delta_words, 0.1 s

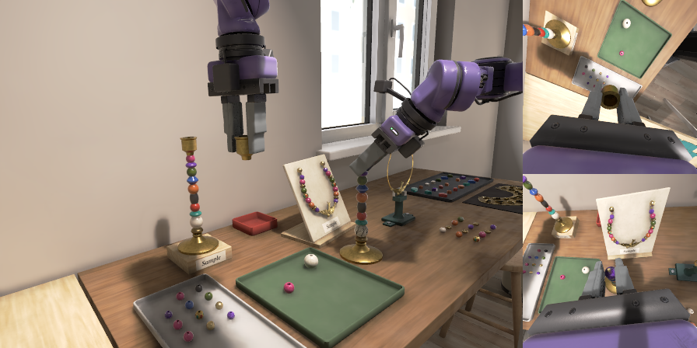R 195 138 661, -56 71 44, 62 0 79, 22. L -26 64 507, 0 100 0, 82 0 -58, 30. Base. Camera 332, -1 22 98, 100 5 0

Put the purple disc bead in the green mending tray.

R up 16 near 1 close 4 L right 0 close 30 B500500500
